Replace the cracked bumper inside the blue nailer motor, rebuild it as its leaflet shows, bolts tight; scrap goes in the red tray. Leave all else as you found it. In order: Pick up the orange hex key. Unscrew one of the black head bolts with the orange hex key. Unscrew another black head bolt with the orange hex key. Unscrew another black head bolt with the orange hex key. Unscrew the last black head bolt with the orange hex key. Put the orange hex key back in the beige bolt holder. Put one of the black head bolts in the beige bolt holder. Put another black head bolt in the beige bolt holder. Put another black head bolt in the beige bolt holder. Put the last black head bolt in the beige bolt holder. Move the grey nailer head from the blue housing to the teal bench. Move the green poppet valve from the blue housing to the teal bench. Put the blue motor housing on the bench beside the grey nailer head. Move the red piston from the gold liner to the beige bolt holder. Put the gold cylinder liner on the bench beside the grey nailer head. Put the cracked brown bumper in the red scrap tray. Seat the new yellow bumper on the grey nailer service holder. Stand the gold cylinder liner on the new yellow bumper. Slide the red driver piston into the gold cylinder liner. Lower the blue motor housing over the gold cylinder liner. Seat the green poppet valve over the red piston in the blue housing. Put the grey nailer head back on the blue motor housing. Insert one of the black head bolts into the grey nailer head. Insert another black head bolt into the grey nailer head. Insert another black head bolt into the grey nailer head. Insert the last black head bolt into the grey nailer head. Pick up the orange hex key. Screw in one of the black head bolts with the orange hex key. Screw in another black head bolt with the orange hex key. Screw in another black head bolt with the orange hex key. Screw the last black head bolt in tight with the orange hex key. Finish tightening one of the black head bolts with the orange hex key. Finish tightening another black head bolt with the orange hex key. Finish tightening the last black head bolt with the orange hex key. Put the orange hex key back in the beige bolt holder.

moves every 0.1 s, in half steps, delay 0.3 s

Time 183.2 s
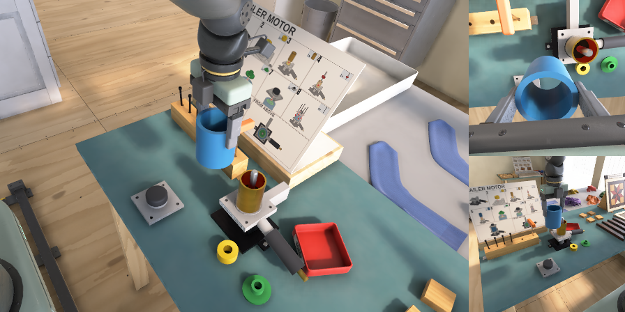C545 R500607369501600500562500421078e456502305

R415544544
R417544546
R417544546
R417544544e505520550
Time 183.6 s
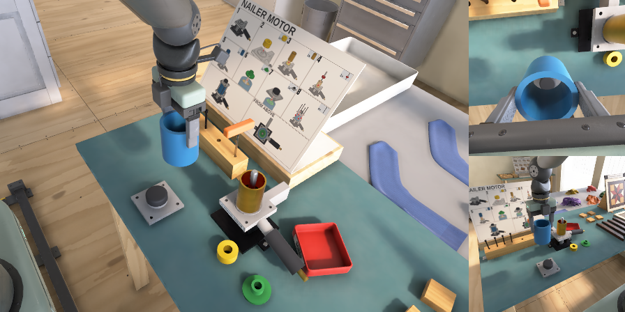C545 R482617379500600500561500421078e454503312

R423550540e505524554
R443562529
R462572519
R484558508
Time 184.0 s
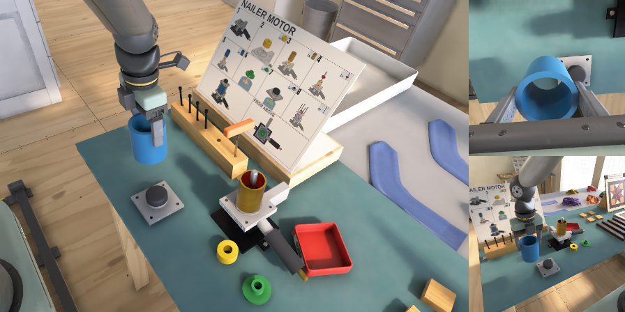C545 R463628388500600500561499421078e454507323

R496536502
R500514498
R500504498
R500498500
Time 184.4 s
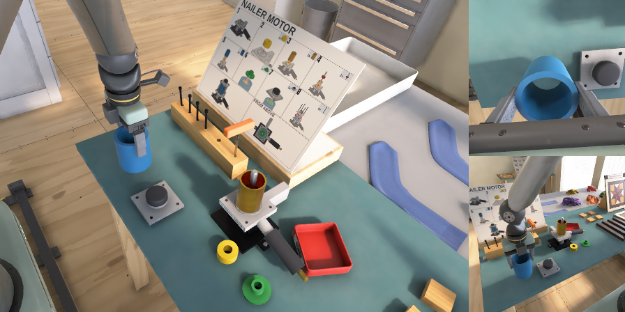C545 R454642393500600500562500421078e456513335

hold
hold
R500504500
R500512500
R500518500
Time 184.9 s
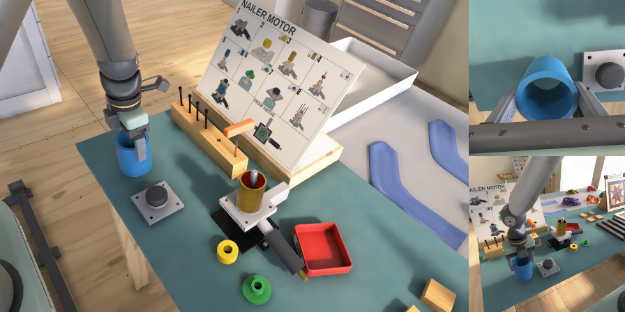C545 R454644393500600500562500421078e456514337

R500518500
R500514500
R500512500500500500522
R500508500
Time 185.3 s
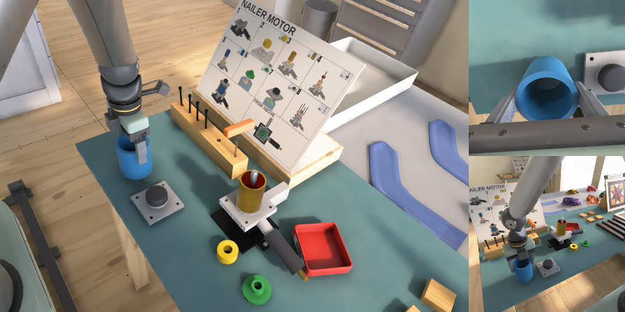C545 R454648393500600500562500421078e457516339

hold
hold
R500496498
R500484500
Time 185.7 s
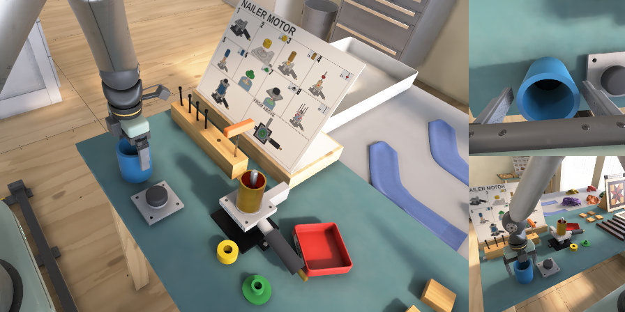C545 R454650393500600500562500421100e457517341

R500468500
R504440498
R510420494500500500460
R537426479500500500460
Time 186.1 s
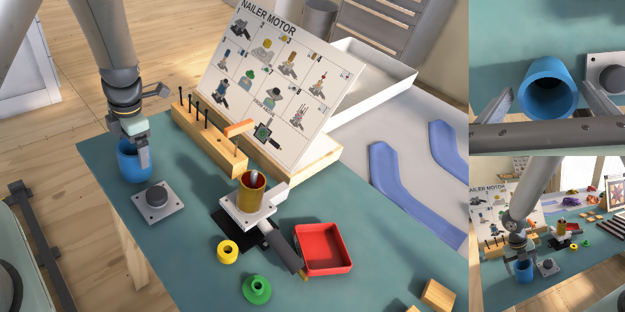C545 R454647393500600500561500421100e457517340

R565446466500500500460e510476436
R583460456500500502473
R591466452
R593466450
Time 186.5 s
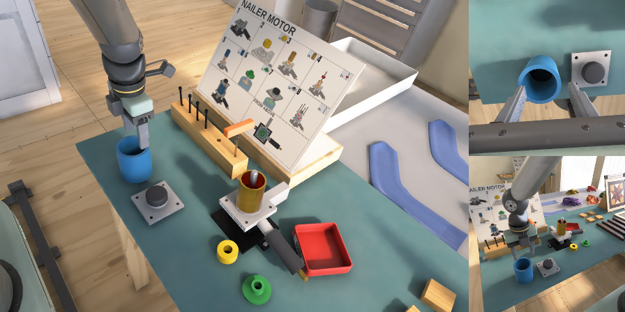C545 R460632390500600500562500421060e454509329

R593466450
R591468452
R593468452
R593468450
